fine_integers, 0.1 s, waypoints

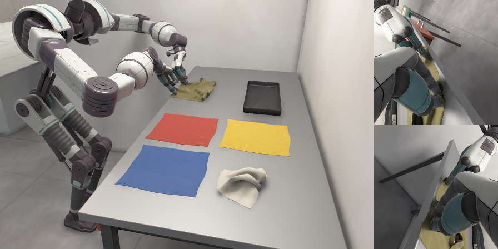R 578 116 880, 51 0 -86, 2 100 1, 0, tips 20 46 155, 25 62 154, 8 54 93. L 596 272 880, 49 -7 -87, 14 99 0, 0, tips 22 -46 152, 25 -65 152, 9 -56 79. Base. Camera 1013 -1356 1435, -22 87 -44, 97 24 0
57768,11592,88040,334,26024,41,0,2023,4553,15466,2547,6162,15423,802,5416,9291,59633,27197,87961,1803,26181,-534,0,2162,-4579,15186,2542,-6460,15190,892,-5566,7874,0,0,0

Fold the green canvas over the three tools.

57911,11081,87424,329,26540,-5,0,2137,4869,15311,2412,7303,15548,799,5418,9305,59714,27160,87441,1808,26295,-528,0,2367,-6508,14472,2762,-5226,14653,892,-5585,7857,10,-15,0
